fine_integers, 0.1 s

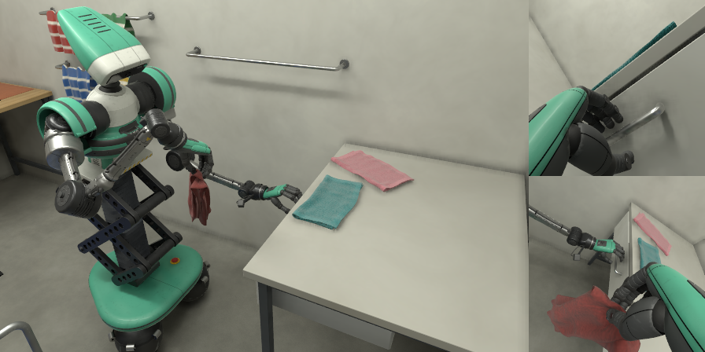R 525 -145 402, -1 0 -100, 30 95 0, 0, tips 17 43 122, 19 61 126, 5 57 125, -12 53 122, -27 54 109. L 695 193 111, 84 -1 -54, -54 0 -84, 40, tips 15 -19 124, 21 -74 125, 4 -75 125, -13 -75 121, -28 -77 109. Base. Camera 1197 -952 976, -42 76 -50, 89 46 -4
52545,-14546,40171,-4831,-30963,7,49,1670,4342,12249,1881,6069,12558,484,5712,12458,-1205,5323,12210,-2746,5430,10918,69544,19301,11070,-16135,16293,-8911,4011,1499,-1911,12431,2136,-7391,12530,387,-7453,12535,-1262,-7469,12121,-2757,-7697,10931,0,0,0

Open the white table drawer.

52521,-14543,40149,-4834,-30956,18,0,2151,7961,9919,1946,3492,11415,492,4640,11922,-1201,5364,12202,-2744,5425,10919,70063,19311,11023,-16206,16225,-8851,4019,1490,-1929,12406,2130,-7309,12526,390,-7457,12531,-1256,-7394,12116,-2798,-7644,10931,-9,0,0
